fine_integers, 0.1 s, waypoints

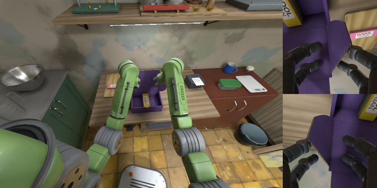R 647 -8 188, 51 14 -85, -42 90 -10, 45, tips 18 -31 147, 18 29 147, -18 29 146, -18 -30 147. L 591 185 187, 51 15 -85, -12 99 10, 32, tips 18 28 146, 18 -20 144, -18 -24 145, -18 21 144. Base. Camera 109 16 693, 63 13 -77, 20 -98 0
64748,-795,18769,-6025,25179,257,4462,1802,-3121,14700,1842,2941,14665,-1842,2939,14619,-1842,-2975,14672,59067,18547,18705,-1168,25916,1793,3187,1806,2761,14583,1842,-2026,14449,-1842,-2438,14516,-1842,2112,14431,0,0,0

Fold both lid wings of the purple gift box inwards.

64039,-339,19022,-4343,24810,979,4222,1819,-2935,14682,1842,2969,14670,-1842,2841,14599,-1842,-2934,14671,58699,17814,18918,-2770,25035,1270,2885,1816,2408,14499,1842,-2006,14491,-1842,-2142,14453,-1842,1953,14394,3,16,-8
